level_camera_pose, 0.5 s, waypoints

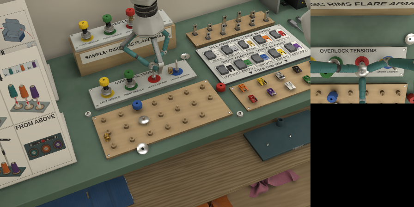R -68 702 850, 0 100 0, 99 0 -16, 22, tips 0 -17 166, 15 8 167, -15 9 167. Base. Camera 732, -6 70 71, 100 9 0
R483675462500600500599500484022t500500500i500500500m500500500 B500500500

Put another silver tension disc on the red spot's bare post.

R483678463500600500599500484007t500503499i496498498m504498498
